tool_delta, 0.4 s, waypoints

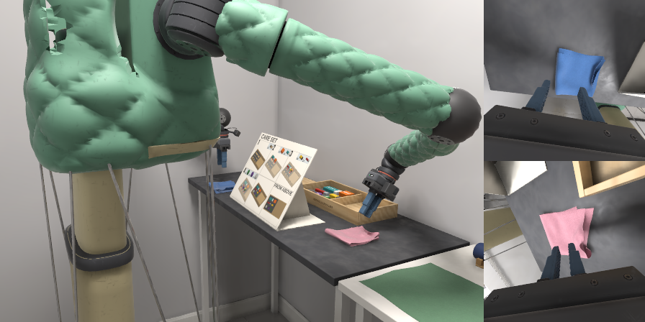R 393 460 1317, -52 83 -22, 76 56 32, 16. L -94 431 1914, 0 100 -1, 36 -1 -93, 52. Base. Camera 537, 0 21 98, 100 1 0

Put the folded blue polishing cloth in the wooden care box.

R500500500500500500500 L499487505500500491500 B500500500
